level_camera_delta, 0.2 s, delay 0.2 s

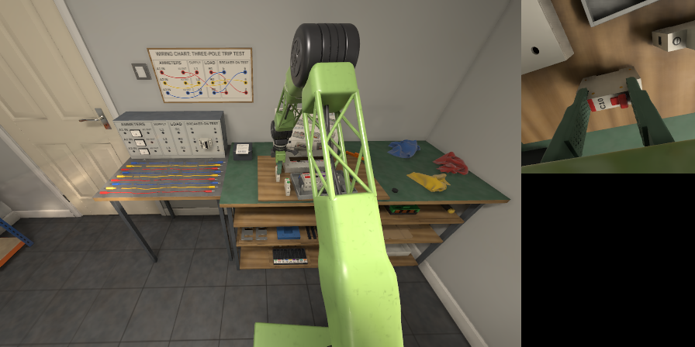R 98 632 826, 0 100 0, 2 0 -100, 44. Base. Head 3 38. Camera 694, 0 62 78, 100 0 0

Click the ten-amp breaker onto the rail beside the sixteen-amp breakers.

R500492500500501500485 B500500500
